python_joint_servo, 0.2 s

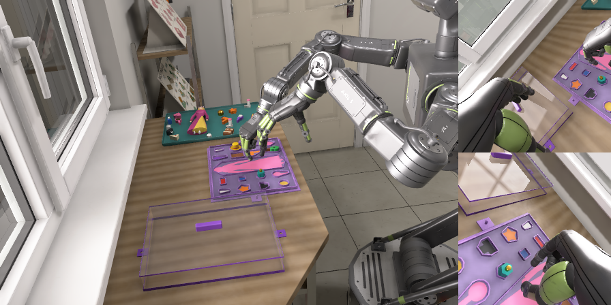R joints 101 5 -110 71 90 -42 31, 575 100 77, -1 2 -100, 76 65 0, 15, tips 15 25 124, 15 68 126, 7 43 74, -10 41 65, -22 40 58. L joints 102 67 -72 117 79 -90 48, 454 290 241, 0 0 -100, -100 0 0, 96, tips 15 12 123, 21 -106 124, 4 -106 125, -13 -107 122, -28 -104 102. Torso joints 303. Base. Camera 343 1257 762, 23 -84 -49, -97 -21 -11
right.servo_j([1.764, 0.089, -1.917, 1.232, 1.568, -0.731, 0.538])
right.gripper.move(0.015)
right.move_thumb(0.015, 0.025, 0.124)
right.move_index(0.015, 0.068, 0.126)
right.move_middle(0.007, 0.043, 0.074)
right.move_ring(-0.010, 0.041, 0.065)
right.move_little(-0.022, 0.040, 0.058)
left.servo_j([1.774, 1.176, -1.250, 2.034, 1.382, -1.564, 0.829])
left.gripper.move(0.096)
left.move_thumb(0.015, 0.012, 0.123)
left.move_index(0.021, -0.106, 0.124)
left.move_middle(0.004, -0.106, 0.125)
left.move_ring(-0.013, -0.107, 0.122)
left.move_little(-0.028, -0.104, 0.102)
torso.move(0.303)
base.move(0.000, 0.000, 0.000)

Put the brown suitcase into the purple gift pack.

right.servo_j([1.763, 0.184, -1.927, 1.211, 1.592, -0.738, 0.583])
right.gripper.move(0.025)
right.move_thumb(0.014, 0.017, 0.124)
right.move_index(0.015, 0.076, 0.126)
right.move_ring(-0.010, 0.040, 0.066)
right.move_little(-0.021, 0.039, 0.060)
left.servo_j([1.774, 1.176, -1.250, 2.033, 1.382, -1.565, 0.829])
